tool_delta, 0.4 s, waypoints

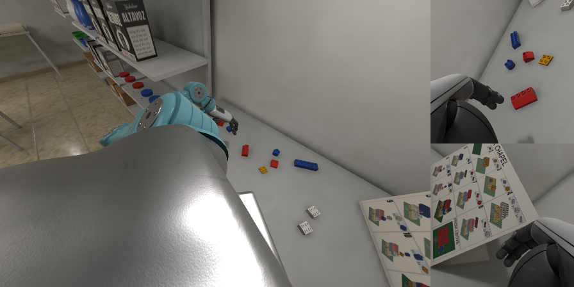R 449 346 -289, 0 100 0, 88 0 48, 51, tips 15 14 124, 21 80 125, 4 79 125. L 32 456 468, -1 100 -1, -99 -1 -12, 96, tips 15 12 123, 24 -104 125, 7 -106 126. Base. Head 78 49. Camera 584, 0 75 66, 100 0 0

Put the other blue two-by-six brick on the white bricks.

R500500500500500500501t500499500i500500500m500500500 L553360500500499516500t500500500i500498500m500499500 B500500500
